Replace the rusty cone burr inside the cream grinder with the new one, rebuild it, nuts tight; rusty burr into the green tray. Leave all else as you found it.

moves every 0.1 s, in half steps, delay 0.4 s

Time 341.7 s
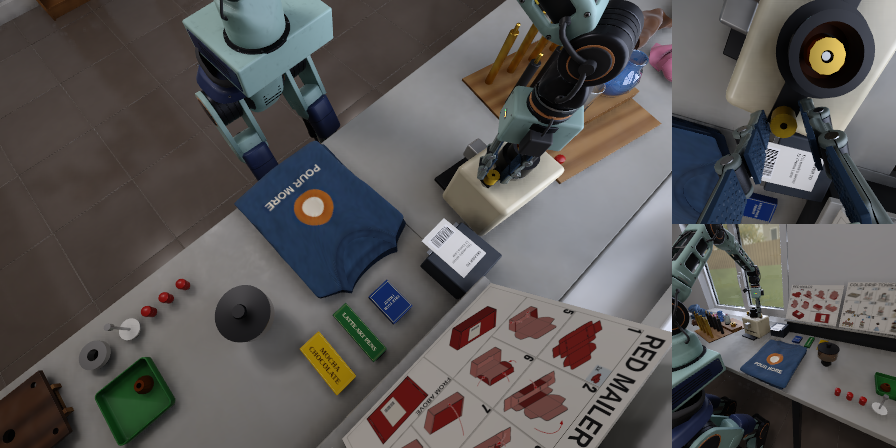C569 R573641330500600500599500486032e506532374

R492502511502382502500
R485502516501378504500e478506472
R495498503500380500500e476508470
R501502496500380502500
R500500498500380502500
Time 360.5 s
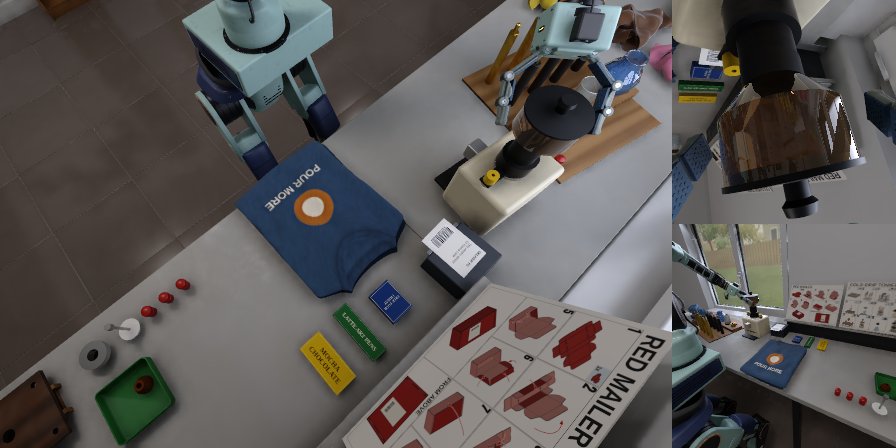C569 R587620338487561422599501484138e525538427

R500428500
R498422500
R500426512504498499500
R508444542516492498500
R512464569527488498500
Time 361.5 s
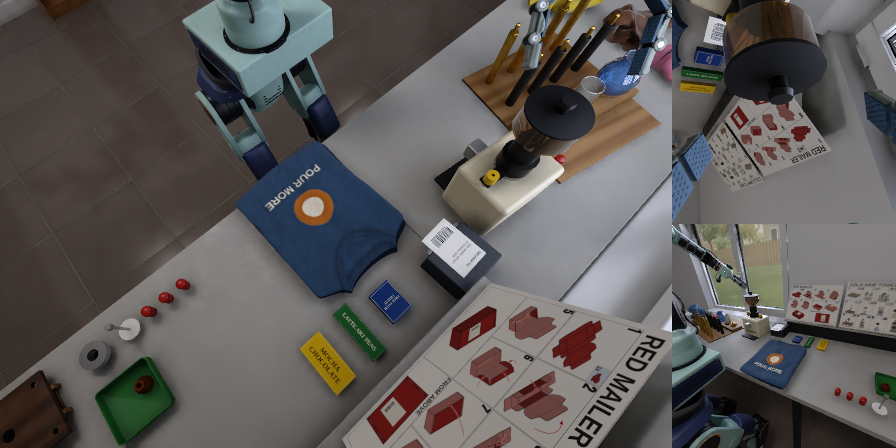C569 R588594346492570429600501490138e512524425

R509504546516492500500
R505500523
R501500504
hold
hold
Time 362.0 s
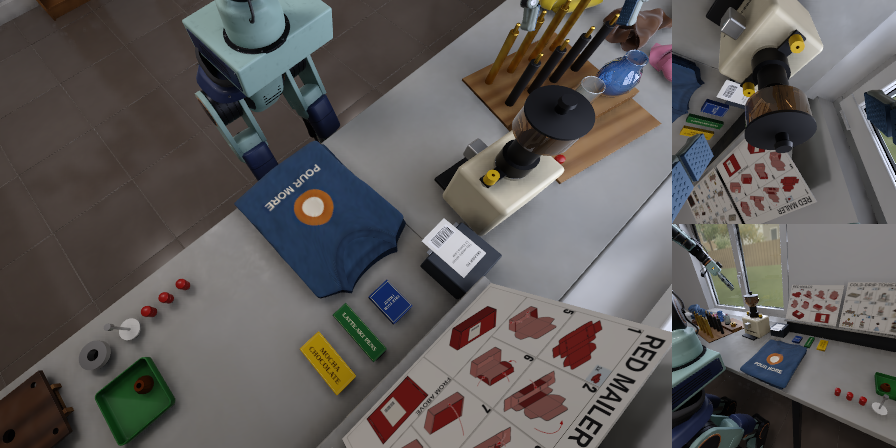C569 R592595369502585447600500504138e506519424

hold
hold
hold
hold
hold
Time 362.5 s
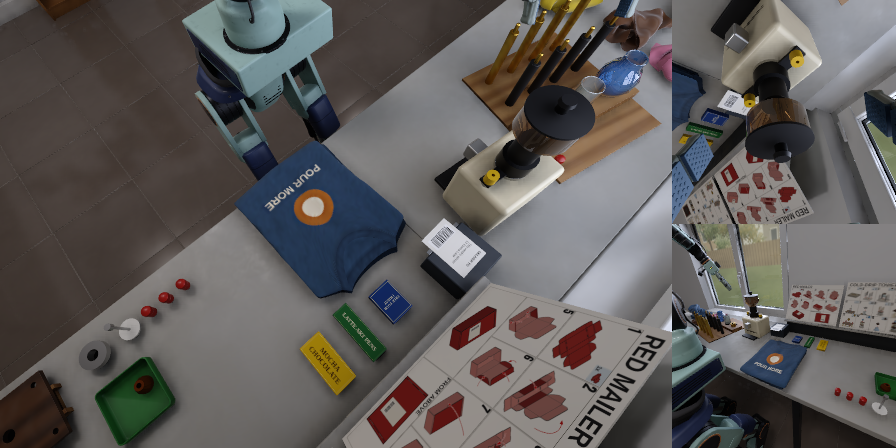C569 R592595371503586450600500505138e506518424

hold
hold
hold
hold
hold
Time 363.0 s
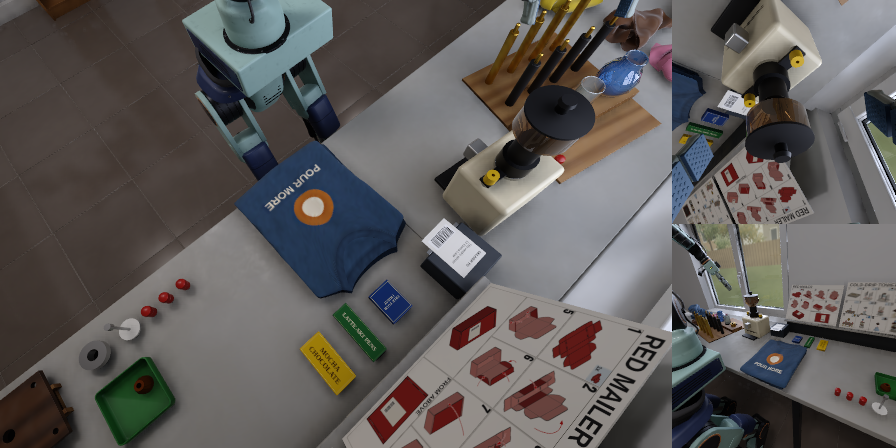C569 R592595371503586450600500505138e506518424

hold
hold
hold
hold
hold
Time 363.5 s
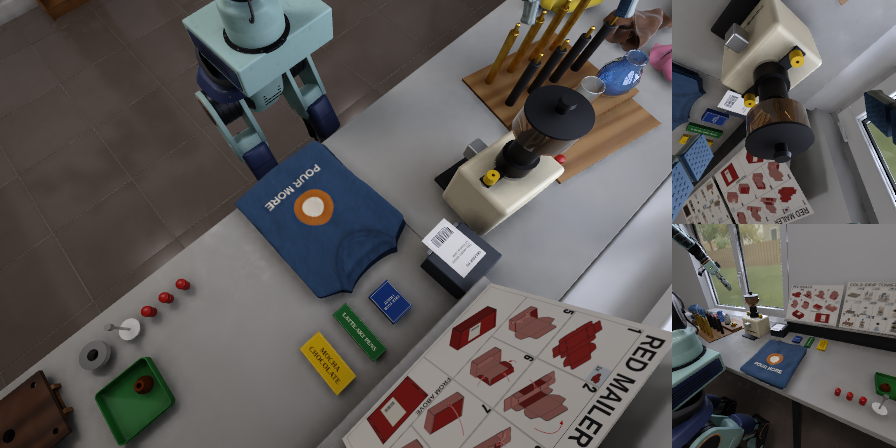C569 R592595371503586450600500505138e506518424

done
